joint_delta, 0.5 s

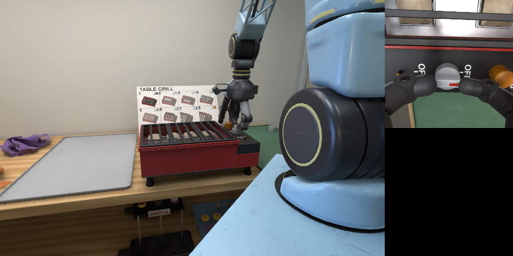R joints 48 8 2 133 -1 37 -4, 368 -319 153, 2 -2 -100, 75 -67 3, 26, tips 0 -27 158, 30 99 175, 0 22 160, -30 96 176. Torso joints 456. Base. Camera 66 360 372, 57 -76 -30, -80 -60 0

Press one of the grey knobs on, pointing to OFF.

R499516499505499480501485t500524486i500500500m500463475r500500500
